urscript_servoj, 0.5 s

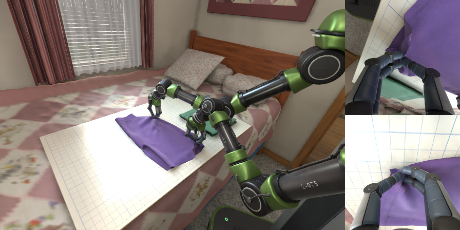R joints 7 39 61 -10 -61 -165, 751 -319 30, -1 1 -100, -94 35 1, 0, tips 0 -7 141, 12 7 143, -12 8 143. L joints -46 17 104 -18 -92 -128, 442 -153 71, -12 -22 -97, 98 10 -15, 0, tips 0 5 141, 12 -7 144, -12 -6 143. Torso joints 472. Base. Camera 386 516 614, 24 -82 -53, -94 -33 9
servoj([0.1211, 0.6784, 1.0639, -0.1698, -1.0699, -2.8728]) # right
rq_move(255) # right
set_thumb([0.000, -0.007, 0.141]) # right
set_index([0.012, 0.007, 0.143]) # right
set_middle([-0.012, 0.008, 0.143]) # right
servoj([-0.8062, 0.2970, 1.8109, -0.3223, -1.6129, -2.2415]) # left
rq_move(255) # left
set_thumb([0.000, 0.005, 0.141]) # left
set_index([0.012, -0.007, 0.144]) # left
set_middle([-0.012, -0.006, 0.143]) # left
set_torso([0.472])
set_base([0.000, 0.000, 0.0000])

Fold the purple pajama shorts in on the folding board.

servoj([0.1148, 0.6768, 1.0987, -0.1621, -1.0985, -2.8689]) # right
set_thumb([0.000, 0.015, 0.128]) # right
set_index([0.012, -0.011, 0.134]) # right
set_middle([-0.012, -0.010, 0.135]) # right
servoj([-0.7970, 0.2968, 1.8249, -0.3238, -1.6179, -2.2550]) # left
set_thumb([0.000, -0.017, 0.127]) # left
set_index([0.012, 0.012, 0.134]) # left
set_middle([-0.012, 0.013, 0.133]) # left
set_base([0.000, 0.000, -0.0005])
